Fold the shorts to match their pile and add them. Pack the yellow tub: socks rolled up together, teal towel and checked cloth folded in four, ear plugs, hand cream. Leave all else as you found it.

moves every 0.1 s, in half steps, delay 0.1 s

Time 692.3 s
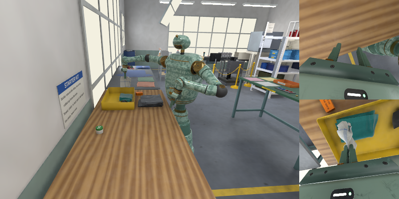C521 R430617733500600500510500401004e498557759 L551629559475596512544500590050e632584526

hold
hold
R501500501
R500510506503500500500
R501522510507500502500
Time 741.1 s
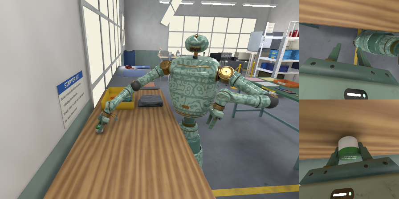C521 R406672527455587478546501411054e473597591 L602629479473596501503500600050e689584482

R505466514500504500500
R503470519500506500500
R503472524500506500500
R502474528500506500500
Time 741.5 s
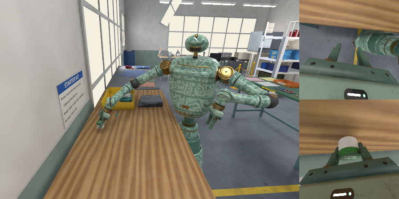C521 R407664531455586478543500410054e471594599 L602629479473596501503500600050e689584482

R501476531500506500500
R503476536499506499500
R501476540499506499500
R499478544500508500500
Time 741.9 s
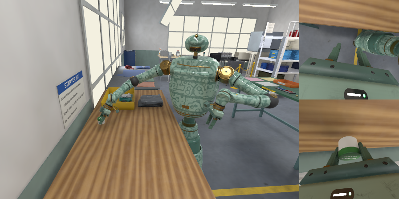C521 R407659537454586480538499408054e469590607 L602629479473596501503500600050e689584482

R501480545500508500500
R502482547501508499500
R501482548501506499500
R499484550500506500500
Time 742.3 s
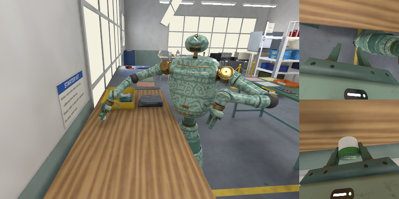C521 R407655547453586483533499406054e468586616 L602629479473596501503500600050e689584482

R499486547500508500500
R499488547500508500500
R499488547500508500500
R501490548501508499500
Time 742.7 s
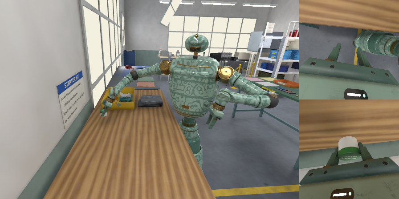C521 R407652557452586485528499404054e468580624 L602629479473596501503500600050e689584482

R501488548501508499500
R501490548500508500500
R499490550500510500500
R501490551500510500500
